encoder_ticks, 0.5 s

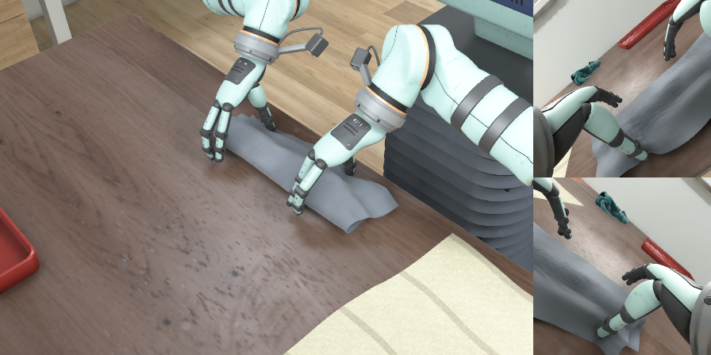R joints 61 46 -40 125 68 -111 108, 536 -97 16, 8 17 -98, 100 0 8, 81, tips 13 -10 103, 18 89 104, 3 90 105. L joints 72 44 -53 125 69 -112 121, 523 49 18, 9 -17 -98, -100 0 -9, 81, tips 13 11 103, 18 -89 104, 3 -90 105. Torso joints 121. Base. Camera 957 494 629, -44 -57 -69, -75 66 -6
2745,2576,1595,3472,2823,790,3274,81,13,-10,103,18,89,104,3,90,105,2869,2552,1447,3467,2828,769,3422,81,13,11,103,18,-89,104,3,-90,105,121,0,0,2048

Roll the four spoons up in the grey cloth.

2759,2574,1597,3446,2860,787,3267,81,13,-11,103,18,89,104,3,90,105,2878,2550,1454,3441,2871,774,3409,81,13,11,103,18,-89,104,3,-89,106,121,0,0,2048
